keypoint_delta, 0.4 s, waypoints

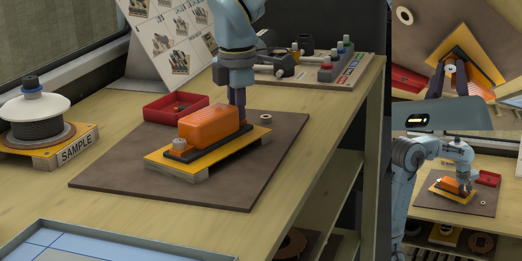R 54 404 1069, 0 100 0, 33 0 -95, 22. Camera 1331, -2 38 93, 100 6 0

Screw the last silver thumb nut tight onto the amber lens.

R508499507462500484539500515
